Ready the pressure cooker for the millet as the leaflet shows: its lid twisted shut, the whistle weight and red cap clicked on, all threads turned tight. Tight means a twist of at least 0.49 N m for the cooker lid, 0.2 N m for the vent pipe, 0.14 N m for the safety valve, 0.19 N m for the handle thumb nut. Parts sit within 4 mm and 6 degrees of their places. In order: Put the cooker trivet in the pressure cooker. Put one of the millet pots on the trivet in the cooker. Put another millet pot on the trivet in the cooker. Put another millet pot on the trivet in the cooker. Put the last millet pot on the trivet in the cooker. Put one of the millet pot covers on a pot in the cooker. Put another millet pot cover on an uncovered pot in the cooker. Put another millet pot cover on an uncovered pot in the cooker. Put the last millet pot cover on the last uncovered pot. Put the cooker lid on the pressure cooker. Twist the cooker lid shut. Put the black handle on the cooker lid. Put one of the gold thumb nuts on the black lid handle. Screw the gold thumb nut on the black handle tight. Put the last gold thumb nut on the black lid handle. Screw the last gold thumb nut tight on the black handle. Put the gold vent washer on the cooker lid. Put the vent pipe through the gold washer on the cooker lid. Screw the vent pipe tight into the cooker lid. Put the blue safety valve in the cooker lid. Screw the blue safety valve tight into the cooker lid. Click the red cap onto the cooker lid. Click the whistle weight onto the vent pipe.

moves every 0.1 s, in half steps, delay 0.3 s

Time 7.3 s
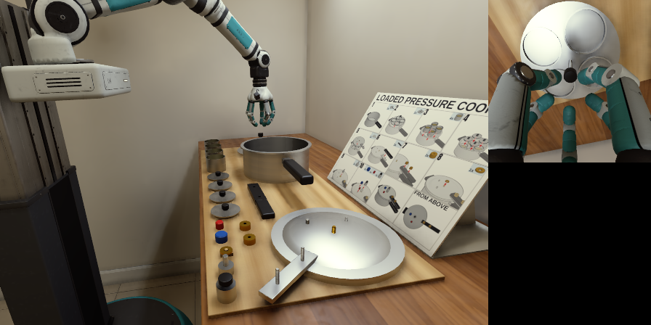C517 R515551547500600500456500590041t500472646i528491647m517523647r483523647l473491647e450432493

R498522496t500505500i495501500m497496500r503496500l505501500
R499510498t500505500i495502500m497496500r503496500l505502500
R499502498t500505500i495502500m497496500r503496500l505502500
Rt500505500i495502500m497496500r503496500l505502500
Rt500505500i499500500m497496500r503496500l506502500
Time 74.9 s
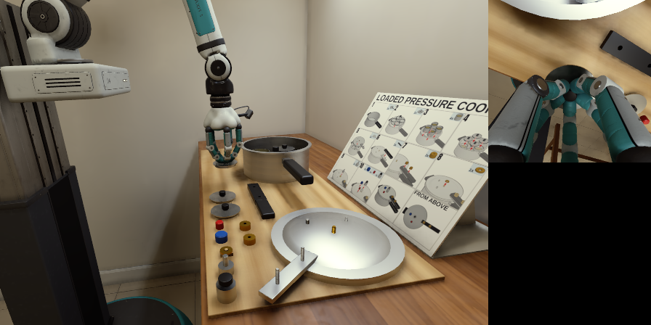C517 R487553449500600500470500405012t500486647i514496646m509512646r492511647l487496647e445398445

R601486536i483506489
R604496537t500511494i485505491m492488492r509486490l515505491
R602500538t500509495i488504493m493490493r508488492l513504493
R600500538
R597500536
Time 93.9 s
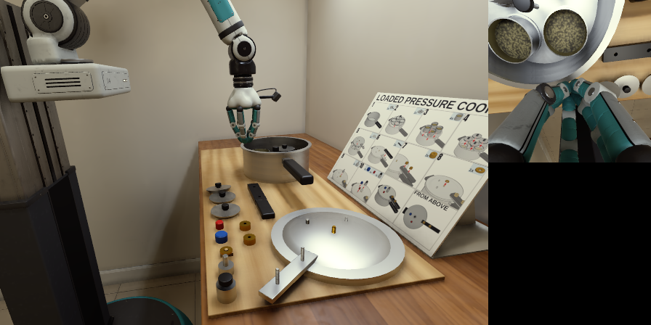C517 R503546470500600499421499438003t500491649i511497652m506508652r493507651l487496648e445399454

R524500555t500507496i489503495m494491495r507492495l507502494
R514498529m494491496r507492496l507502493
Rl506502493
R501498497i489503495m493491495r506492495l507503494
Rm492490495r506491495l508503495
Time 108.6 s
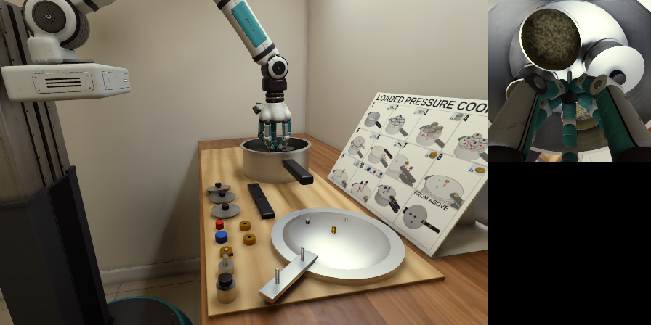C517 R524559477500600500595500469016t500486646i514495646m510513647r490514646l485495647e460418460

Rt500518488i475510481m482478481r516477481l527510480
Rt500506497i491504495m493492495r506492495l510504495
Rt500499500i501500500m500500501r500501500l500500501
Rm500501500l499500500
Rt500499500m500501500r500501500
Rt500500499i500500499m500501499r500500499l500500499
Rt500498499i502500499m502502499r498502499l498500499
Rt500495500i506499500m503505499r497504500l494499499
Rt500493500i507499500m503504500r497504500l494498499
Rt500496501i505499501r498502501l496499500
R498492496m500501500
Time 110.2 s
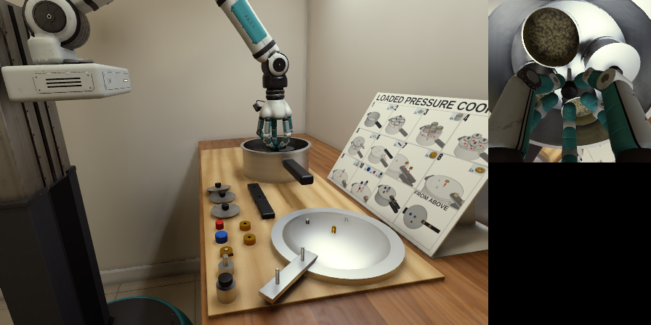C517 R524553477500600500595500469031t500477646i523493647m514519646r486519647l477493647e457415459

R419490432492516497500
R401508419489518496500
R395514415489518496500
R395526415491520495500
R401536419491520495500
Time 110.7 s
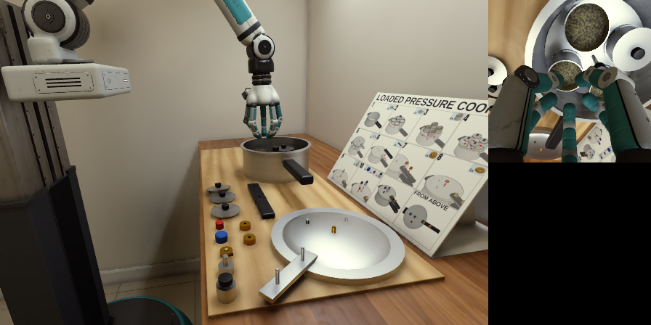C517 R509545465503600494591495459034t500475646i524492647m515520647r485520647l476492647e447401454

R419544432491516495500
R436548449492512497500
R445548455494510496500
R453542463494508496500
R460534468496506497500
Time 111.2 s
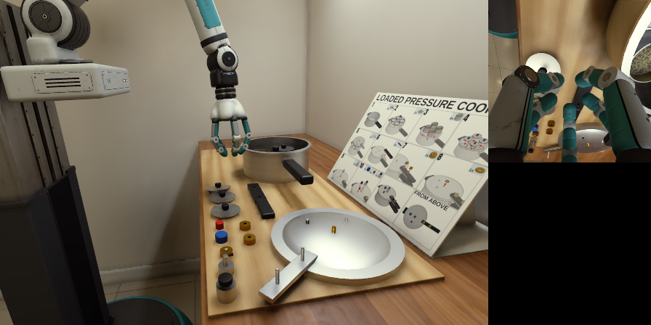C517 R485556446505599486584488447034t500475646i524492647m515520647r485520647l476492647e446399449

R475522481497504499500
R489508492
hold
hold
hold
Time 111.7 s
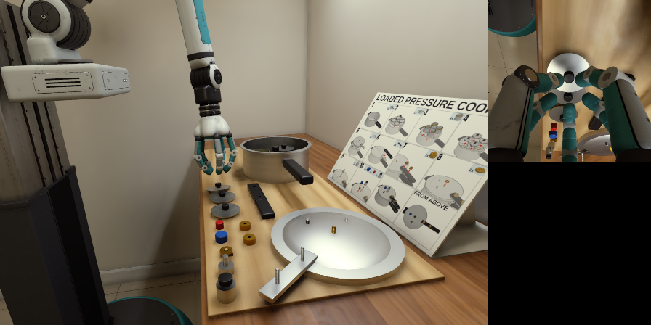C517 R477563439506598483581485443034t500475646i524492647m515520647r485520647l476492647e450403447

R499524494502500499500t500503500i497501500m498497500r502497500l503501500
R500546491504500498500t500501500i498501499m499498499r502498499l502501499
R500548491504500498500i499500500m500499500r501499500l501500500
R502534495t500503500i497501500m498498500r502498500l503501500
R498518496t500504500i496501500m498497500r503497500l504501500
R499506498t500504500i496502500m497496500r503496500l504501500
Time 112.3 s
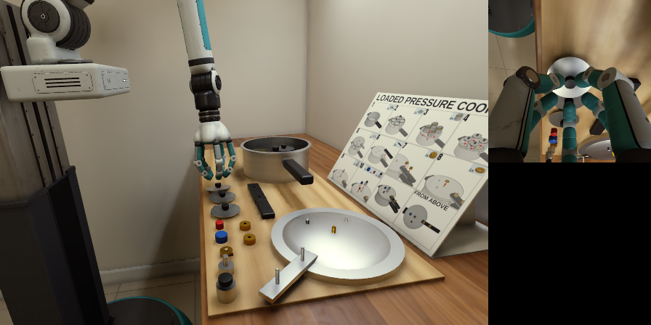C517 R477570438507599484581486443030t500477646i522493646m514519646r487518646l478493646e455409446

R499500498t500505500i496502500m497496500r503496500l505501500
R499500498t500504500i496502500m497496500r503496500l504501500
Rt500505500i496501500m497496500r503496500l504502500
Rt500505500i495501500m497496500r503495500l505502500
Rt500501500i495501500m497496500r503495500
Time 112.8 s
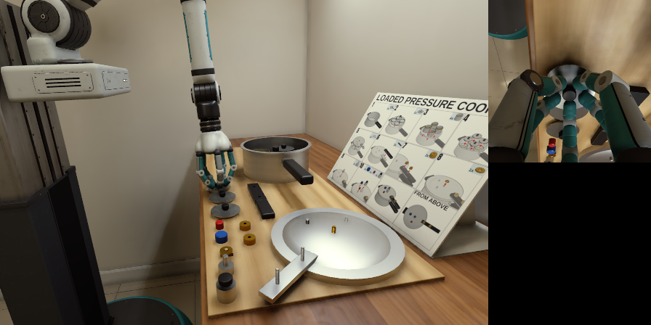C517 R478574438507599485581485443020t500482646i518494647m511515647r490515647l482494647e457411446

Rt500501499i499500499m499499499r501498499l501500499
Rt500506496i493502495m495493495r505493494l507502495
R497492499t500512494i486505491m491488491r509488490l514505491
R497466499t500514493i482506489m489485489r511484488l518506489
R500446500t500513493i483506490r511485489l517506490
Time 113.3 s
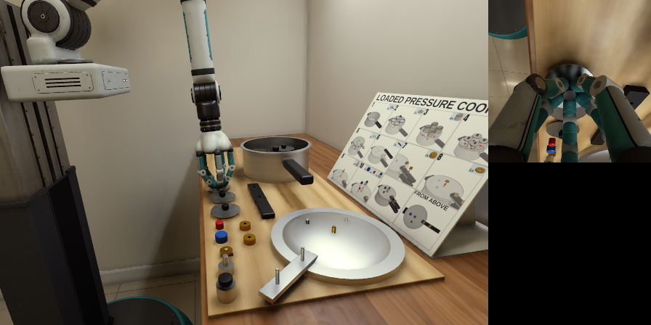C517 R478573438507599485581485443015t500484647i515495647m509512647r492512648l485495647e457411446

R504442500
R508444503i484505490
R520450508
R532454516503500501500
R543458521505500502500
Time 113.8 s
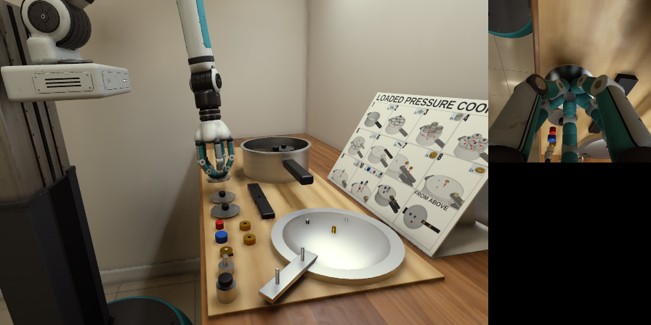C517 R479563438507599485581485443012t500486646i514496646m508511646r492511646l487496646e449401445

R550458525
R567456534505500502500
R583456544506498504500
R597468549509498505500
R601484549509500505500
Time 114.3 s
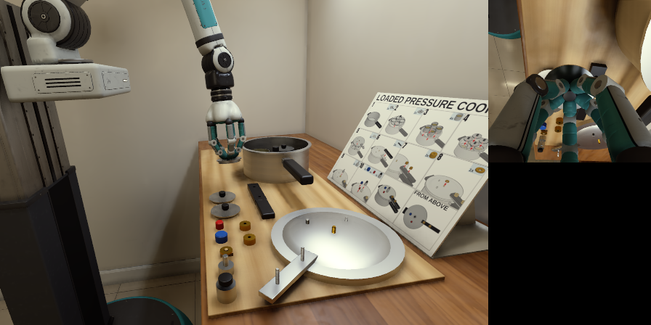C517 R489551444506599487581487442012t500486646i514496646m508511646r492511646l487496646e444396447

R601494549508500503500
R602498551508498503500
R601498549508498503500
R595500545508498503500
R575500537507500501500
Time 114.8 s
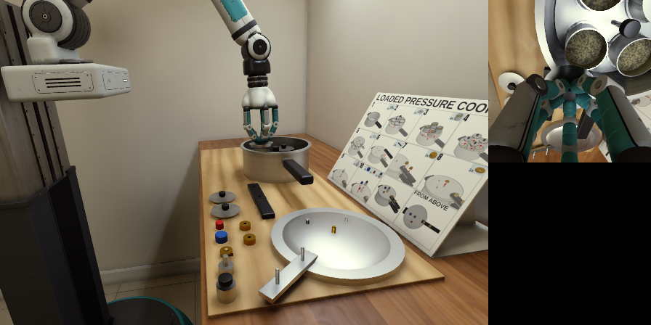C517 R516546458502600494582495443012t500486646i514496646m508511646r492511646l487496646e452406451

R552498526504500500500
R526496512
R508498503
hold
hold
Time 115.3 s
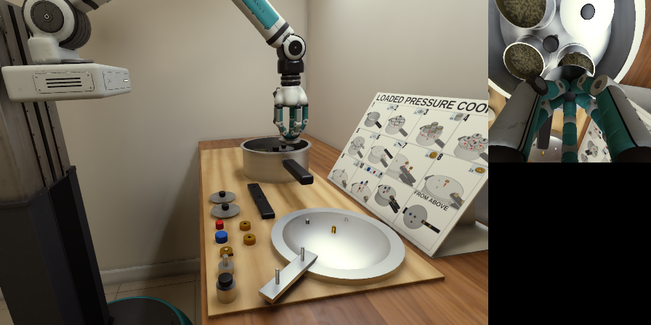C517 R536546468500600499582500443012t500486646i514496646m508511646r492511646l487496646e460417454

R498502496502500499500
R498518496
R498538496
R498552496
R498552496
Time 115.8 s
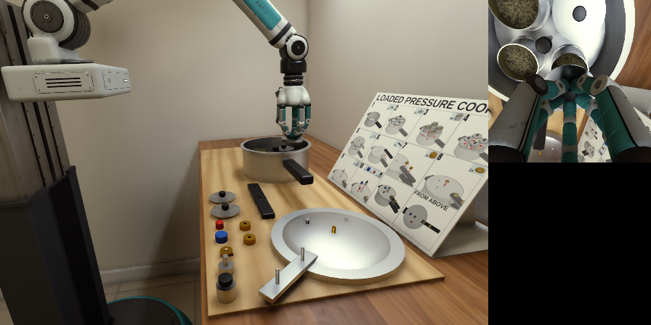C517 R537548468500600500582500443012t500486646i514496646m508511646r492511646l487496646e461418454

R497540499
R497524499t500510495i488504493m492489492r508489492l512504493
Rt500503499i496501498m497496498r503496498l504501498
Rt500499500i501500500m500501500r500501500l499500500
hold
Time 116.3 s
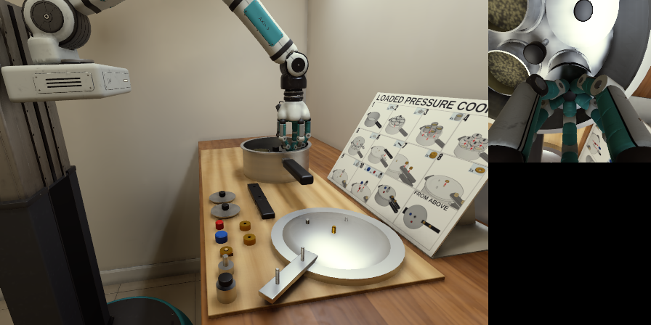C517 R537559468500600500582500443012t500486646i514496646m508511646r492511646l487496646e465425454

Rt500499499m500501499r500501499
Ri501500499m501500499r500500499l500500499
Rt500497499i503499499m502502499r498502499l497499499
Rt500497500m502502500
Rt500498500i502499500
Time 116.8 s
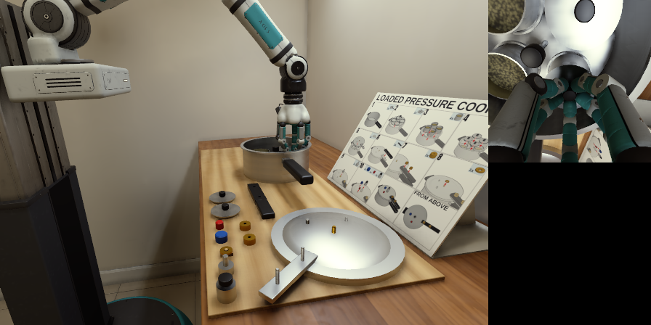C517 R537560468500600500582500443016t500484647i516495646m509513646r491513647l485495646e465426454

Rr499502501l499499501
Ri500500501r499501501l499500501
Ri500500501
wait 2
R499474498
R496446497
R496428495
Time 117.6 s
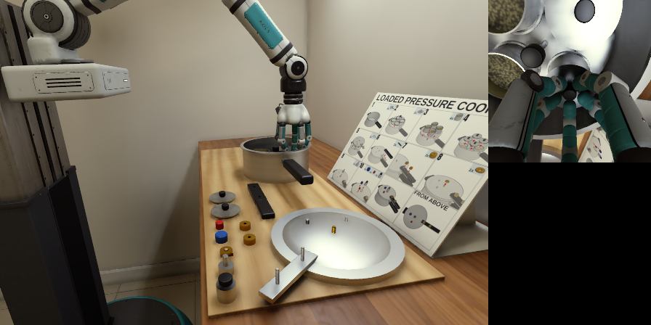C517 R537560468500600500582500443022t500481646i518494647m511515646r489515647l482494646e465426454

R486428489500496500500t500498500i502499500m502502500r499502500l498499500
R459452466500486500500t500494500i505498500m504505500r497505500l495498500
R429480443500478500500i505498500l495498500
R407500427500472500500r497503500
R399510420500468500500
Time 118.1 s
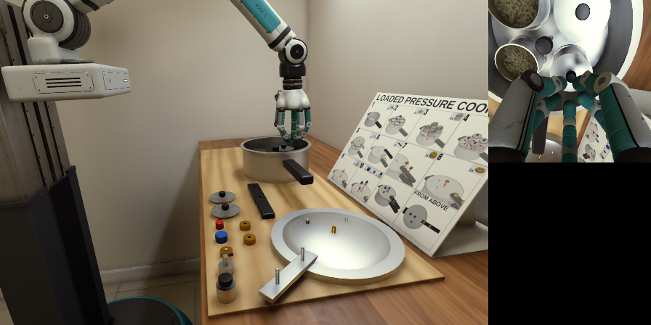C517 R535545467501600500584499445024t500480646i519494646m512516646r488516647l481494646e458413452

R396516417499466503500
R396522417499468503500
R398536420500468500500
R402550425500468500500
R408558429498470501500
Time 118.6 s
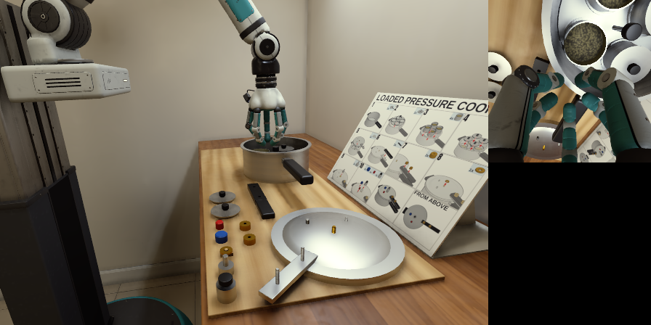C517 R510547447500600500596500470034t500475646i523492647m515520646r485520647l477492646e449401442

R415558434498474501500
R433546448498480501500
R453532463500486500500
R473516482500492500500
R489506492
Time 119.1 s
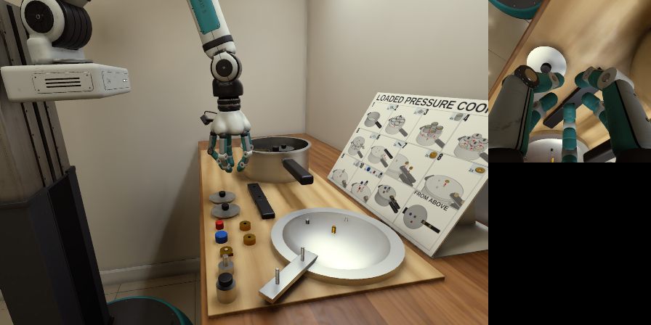C517 R486561428500600500600500496034t500475646i523492647m515520646r485520647l477492646e451403431

hold
hold
R498498501
hold
R497502499t500501500i498501500m499500500r501499500l501500500
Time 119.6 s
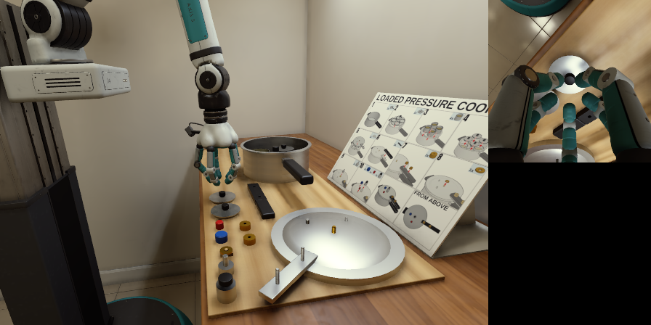C517 R481565424500600500600500501034t500475646i523492647m515520646r485520647l477492646e451405429

R499524498t500504500i497501500m498497500r502497500l503501500
R499546498t500502499i496502498m497497498r503496498l504501498
R499548498t500500501i499500500m500500501r501499500l501500500
R499534498t500502500i497501500m499498500r502498500l503501500
R497518499t500503501i497501501m499498501r502498501
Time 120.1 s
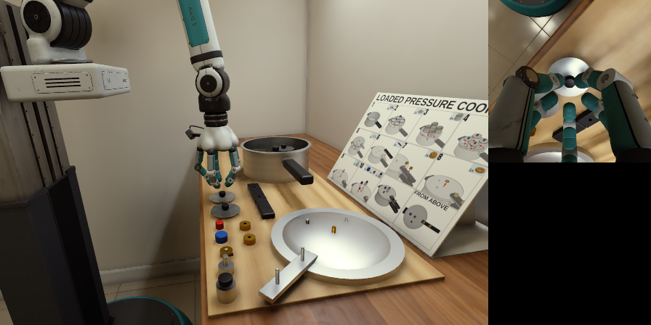C517 R481570424500600500600500501029t500478646i521493646m513518646r487518646l479493646e455409428

R500506500t500505500i496501500m497496500r503497500l503501500
R500500500t500505500i495501500r503496500l504501500
Rt500505500i495502500m497496500r503496500l504501500
Rt500505500m497496500r503496500l504501500
Rt500505500i495502500m497496500r503496500l504502500
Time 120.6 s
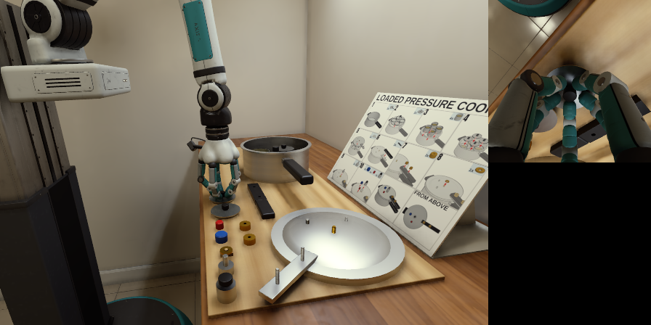C517 R482575424500600500600500501021t500482647i517494646m511515646r490515647l482494646e458413428

R497494499t500500499i499500500m497496500r500499500l504502500
R497474499t500502499i497501498m498498499r502497498l502501499
R499450503t500507496i490503494m494492495r507491494l508502495
R507434514t500512494i484506490m491487490r511485490l514504491
R513430532t500514492i481506488m489485488r512483487l517506488
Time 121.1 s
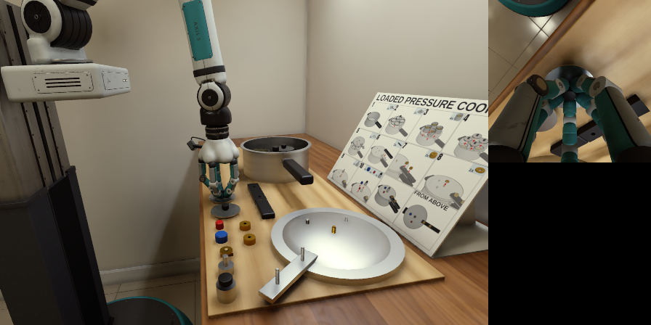C517 R481573424500600500600500501015t500484647i514495648m509512648r491513648l485495647e457411428

R525430557l517505490
R534432579r511484488l516505490
R541438589
R541444591t500513493
R543456595
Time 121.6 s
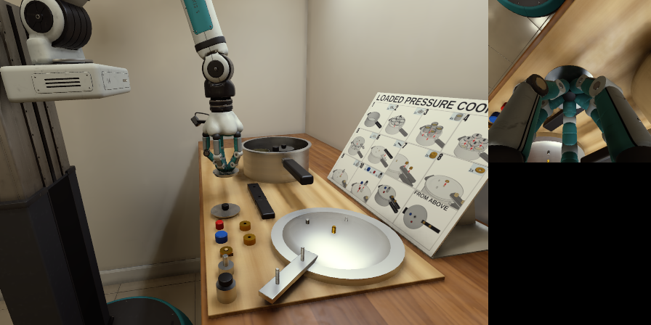C517 R487555436500600500600500501012t500486646i513496646m508511646r492511647l486495646e447399437

R546472600
R547488602
R547496604
R547500602
R544500596
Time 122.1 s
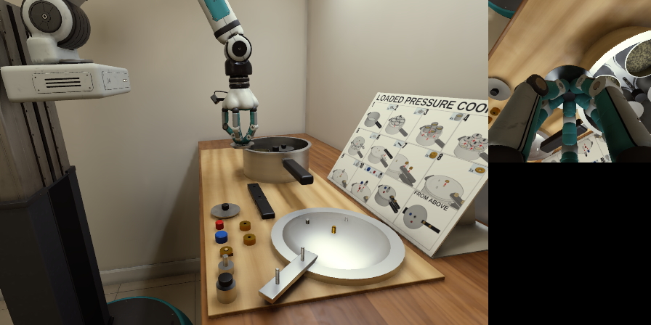C517 R500546465500600500600500501012t500486646i513496646m508511646r492511647l486495646e444398451

R534500577
R526498554
R514498529
R504498509
hold
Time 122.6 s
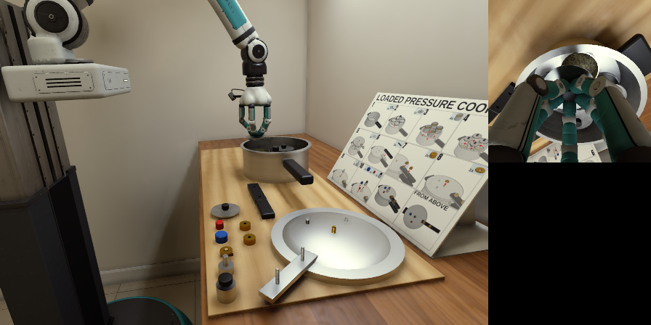C517 R510546485500600500600500501012t500486646i513496646m508511646r492511647l486495646e448405463

hold
hold
R501520497
R501540497
R501552497
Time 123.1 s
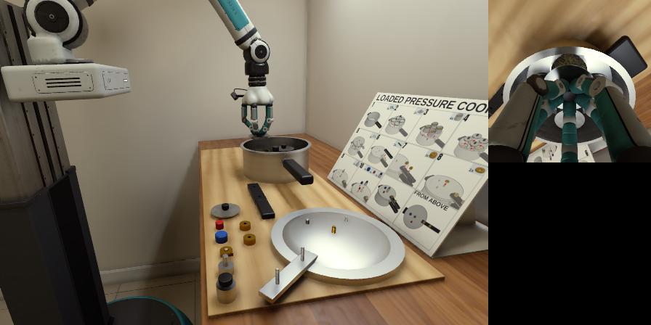C517 R510546487500600500600500501012t500486646i513496646m508511646r492511647l486495646e449405463

R501552497
R496542497
R496524497t500510495i487505492m493489493r509489492l512504493
R498508496t500503499i495502498m497496498r503496498l504501498
Rt500499500i501500500m500501500r499500500l499500500
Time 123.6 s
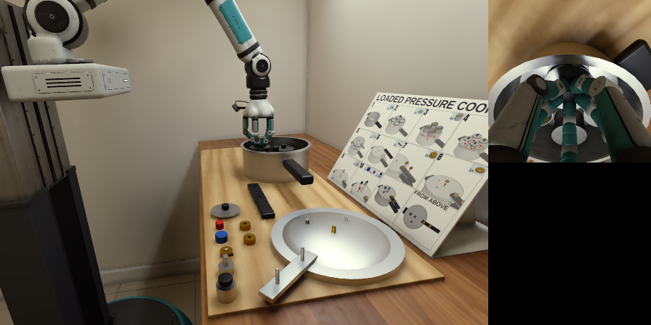C517 R511559487500600500600500501012t500486646i513496646m508511646r492511647l486495646e454413465

R499498498
Rt500499499m500500499r500500499
Ri501500499m501500499r500501499l500500499
Rt500497499i503499499m502502499r499502499l497499499
Rt500496500i504499500m502503500r498503500
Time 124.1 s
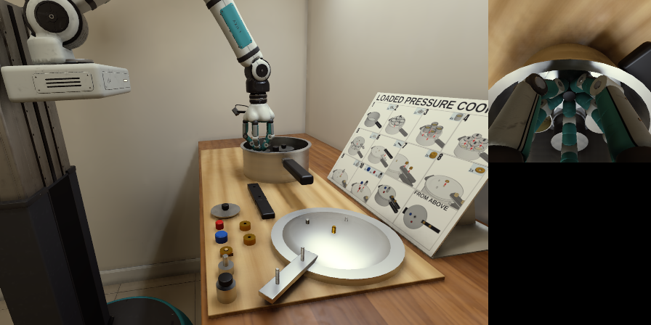C517 R511560487500600500600500501016t500484647i515495647m509513647r490513647l485495646e455414465

Rt500497500i503499500l497499500
hold
Rl500500501
hold
hold
R499472498
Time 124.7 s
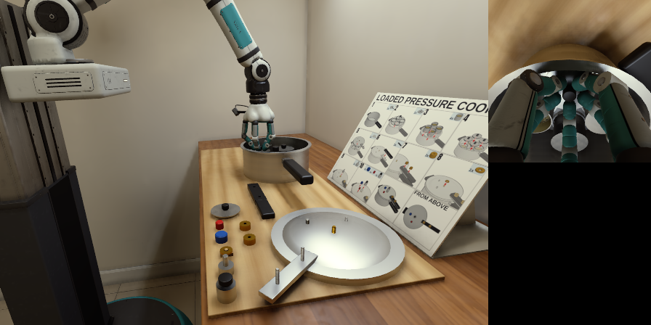C517 R511560487500600500600500501023t500480646i518494646m511515646r488516647l482494646e455414465

R498444496500498500500
R497428493
R492430484t500498500i502499500m502502500r499502499l498500500
R483452451500496500500t500495500i506498500m504505500r497504499l494499500
R472480414500490500500r497504500
R465500386500488500500
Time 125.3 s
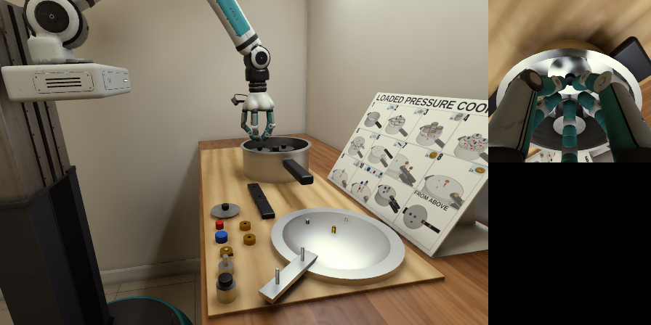C517 R510547485501600500600499502023t500480646i518494646m511516646r488516647l482494646e449406463

R463510376498488501500
R459516373498486501500
R459518373500486500500
R460526375500486500500
R461534377498486501500
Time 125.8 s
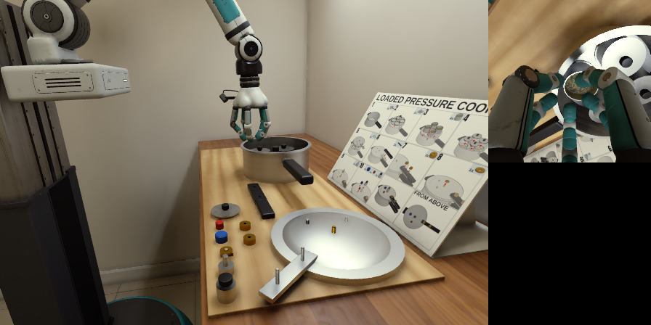C517 R502547457500600500599500513033t500476646i524492646m515520646r486520647l476493646e446399449

R462542379498486501500
R462544379498488501500
R462544383498488501500
R463542391500488500500
R472534414499490498500
